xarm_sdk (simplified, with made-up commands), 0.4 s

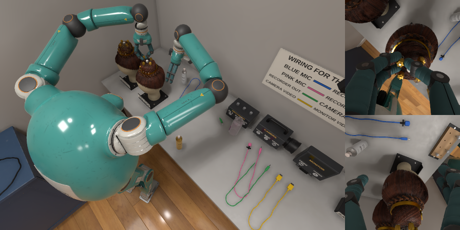R 496 -147 280, -1 20 -98, -100 -6 0, 122, tips 0 -70 145, 12 69 146, -12 70 146. L 493 30 325, -1 10 -100, 39 -91 -9, 3, tips 0 10 145, 12 -10 147, -12 -9 146. Base. Camera -142 -478 948, 48 27 -84, 44 -90 -4
right.set_servo_cartesian([496.3, -147.1, 280.2, -180.0, 11.7, -86.5])
right.set_gripper_position(823)
right.move_thumb(0.0, -70.1, 145.2)
right.move_index(11.5, 68.6, 146.5)
right.move_middle(-11.5, 69.5, 146.5)
left.set_servo_cartesian([493.2, 30.4, 325.3, -174.7, -1.8, 23.1])
left.set_gripper_position(19)
left.move_thumb(0.0, 10.5, 145.3)
left.move_index(11.5, -9.8, 146.6)
left.move_middle(-11.5, -9.1, 146.3)
base.move(0.0, 0.0, 0.0)

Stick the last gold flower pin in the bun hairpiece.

right.set_servo_cartesian([496.3, -147.0, 280.5, -180.0, 11.7, -86.5])
right.set_gripper_position(824)
right.move_thumb(0.0, -69.5, 145.2)
right.move_index(11.5, 68.7, 146.4)
right.move_middle(-11.5, 69.7, 146.5)
left.set_servo_cartesian([493.1, 30.4, 325.4, -174.7, -1.8, 23.1])
left.set_gripper_position(52)
left.move_thumb(0.0, 14.0, 145.4)
left.move_index(11.5, -12.9, 146.8)
left.move_middle(-11.5, -12.2, 146.3)
base.move(0.0, -0.2, 0.0)
